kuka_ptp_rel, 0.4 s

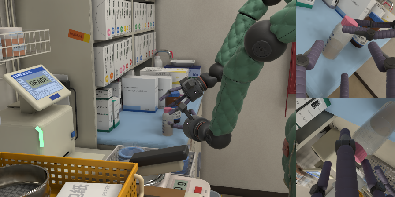R joints 27 10 53 89 -60 -33 97, 589 -259 118, 78 33 -53, -48 -21 -85, 62. L joints -14 36 83 49 140 60 55, 527 -199 79, 59 -80 -10, -34 -37 86, 74. Torso joints 253. Camera 368 982 473, 22 -94 -25, -97 -23 -1

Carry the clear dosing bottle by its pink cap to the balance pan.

R: PTP_REL {A1 -0.33, A2 -0.31, A3 0.66, A4 -0.19, A5 1.47, A6 0.20, A7 -1.03}
R: GRIP(22.1)
L: PTP_REL {A1 1.08, A2 -10.17, A3 2.90, A4 8.36, A5 -0.93, A6 -2.70, A7 -0.98}
